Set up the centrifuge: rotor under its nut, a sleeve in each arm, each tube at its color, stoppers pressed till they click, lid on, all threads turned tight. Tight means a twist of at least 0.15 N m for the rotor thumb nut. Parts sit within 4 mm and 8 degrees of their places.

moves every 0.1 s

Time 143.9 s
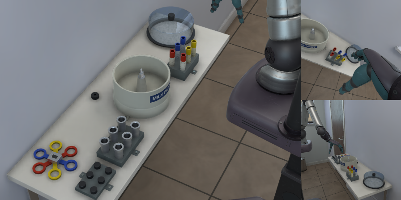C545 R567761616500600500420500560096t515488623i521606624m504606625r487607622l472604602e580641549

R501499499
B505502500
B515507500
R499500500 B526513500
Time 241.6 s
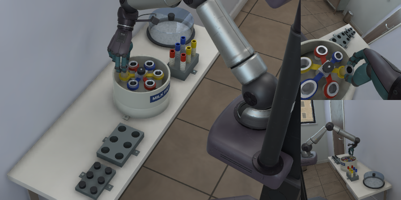C545 R474803592497600500470499405027t516525624i524566625m506567625r490543556l478541551e534707566

R501526499
R501514499
hold
R501502500
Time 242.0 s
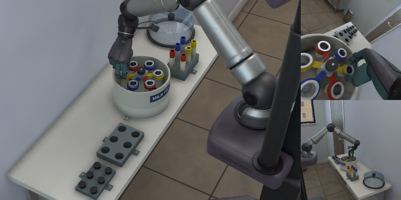C545 R474810592497600500470499405027t516524624i524566625m506567625r490543556l478541551e532709568

hold
hold
hold
hold
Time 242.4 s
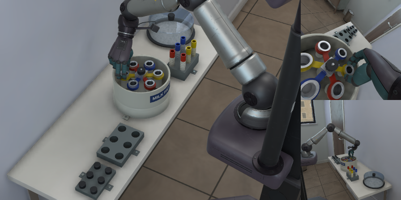C545 R474810592497600500470499405027t516524624i524566625m506567625r490543556l478541551e532710568

hold
hold
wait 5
Rt499517496i499493498
hold
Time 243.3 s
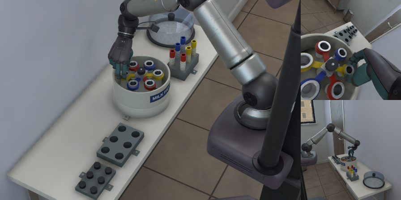C545 R474810592497600500470499405027t516524624i524566625m506567625r490543556l478541551e532710568

hold
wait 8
Rt501517496
hold
Rt501515497i499494499m500493498
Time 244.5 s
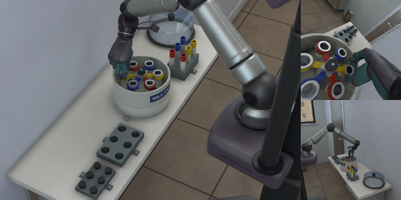C545 R474810592497600500470499405027t515524624i524566625m506567625r490543556l478541551e532710568

R501500500t500507498i500497499m500497499e502501503
R501499500t500499500i500501500m500501500
R501493500
R502485500t500501500
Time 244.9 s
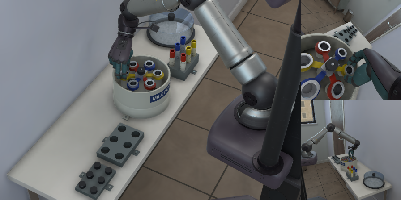C545 R474809592497600500470499405031t515522624i524567625m506568625r490543556l478541551e533709568

R506475504500505500500i500499500m500499500
R514468510500513500500
R523470518499520500500t500502500
R531476524499524500500m500498500
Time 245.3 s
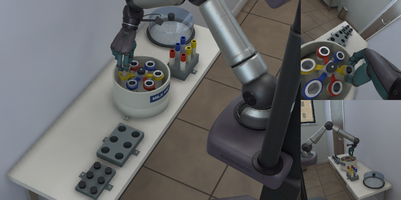C545 R477800595497600500458499409032t515523624i524567625m506573627r490543556l478541551e537704566

R538485530499525499500t500502500
R542491534500526499500m500490498e527484503
R543496536500526499500i500501500m500492497r500499502l500499502e526487505
R541498533500526499500i500502500m500500499r500499504l500499503
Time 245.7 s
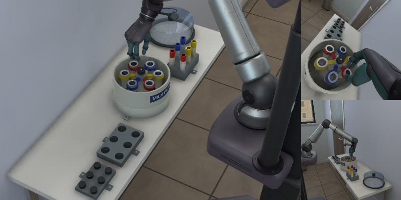C545 R490797605498600500435499424027t515525624i524566625m506566624r490542557l478541552e545698567

R540500532499526499500m500503500
R540501532499526499500r500499506l501499505
R541503532500526499500m500501501
R541504532500526500500r500499505l501499504
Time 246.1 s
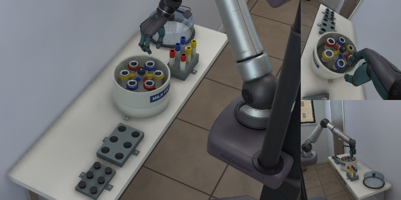C545 R502798615499600500416499446029t515525624i524568625m506568625r490541564l479539558e552696568

R541507532500526500500r500500502l500500502
R540509532500526500500r500500502
R538513529500525499500l500500501e515502509
R534518527500525499500
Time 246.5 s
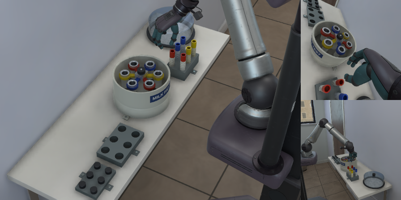C545 R514801625499600500404499471029t515525624i524568625m506568625r490540566l478539559e556695570

R527520520500521499500
R518519513500516499500
R509515506500510499500
hold
